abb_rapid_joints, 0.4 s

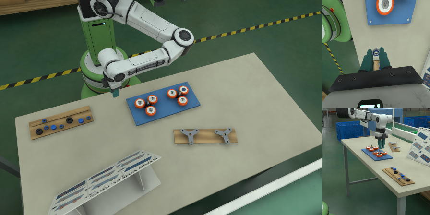R joints -51 78 98 134 -76 -93 -1, 597 -72 144, 0 0 -100, 99 13 0, 21. Torso joints 461. Base. Camera 1234 -175 1041, -45 27 -85, 39 92 8
MoveAbsJ [-51.3,78.1,97.7,134.0,-76.2,-92.5,-0.8], vmax, fine, tool0;
g_MoveTo 20.8;
Set_torso [461.5];
Set_base [0.0,0.0,0.0];

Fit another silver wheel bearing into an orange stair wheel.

MoveAbsJ [-71.8,82.7,99.9,132.9,-78.0,-87.8,20.4], vmax, fine, tool0;
g_MoveTo 0.0;
